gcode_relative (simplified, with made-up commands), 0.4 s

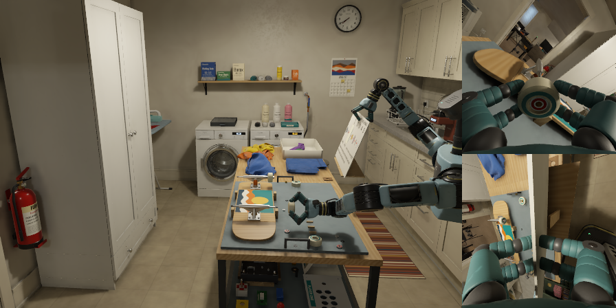R 483 -419 410, 42 13 -90, -86 -27 -44, 0, tips 19 -7 107, 19 5 107, -19 6 107, -19 -7 108. L 672 153 107, 93 37 0, 26 -64 72, 35, tips 19 26 111, 19 -26 111, -19 -25 111, -19 25 111. Base. Camera 237 1502 738, 45 -85 -26, -88 -47 -1

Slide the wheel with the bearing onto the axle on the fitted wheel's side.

T2 G91 G1 X25.7 Y10.5 Z-0.3 A0.0 B0.0 C0.0 S20.5
